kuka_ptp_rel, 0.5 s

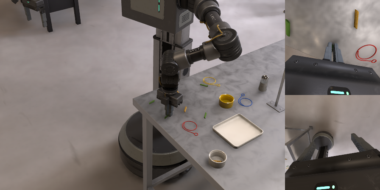R joints 133 38 -132 94 -75 32 138, 538 -374 303, 0 0 -100, 0 -100 0, 110. L joints 86 53 -112 114 -69 -12 -31, 425 357 13, 0 0 -100, 1 100 0, 7. Torso joints 780. Base. Camera 1487 1059 1087, -62 -50 -61, -62 78 -1

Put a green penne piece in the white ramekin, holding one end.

R: PTP_REL {A1 0.28, A2 -0.16, A3 -0.02, A4 -0.22, A5 -0.25, A6 0.33, A7 -0.21}
L: PTP_REL {A1 8.49, A2 2.10, A3 -0.46, A4 3.64, A5 -4.31, A6 6.01, A7 1.93}
L: GRIP(6.1)
SET_torso({t1 -3.0})
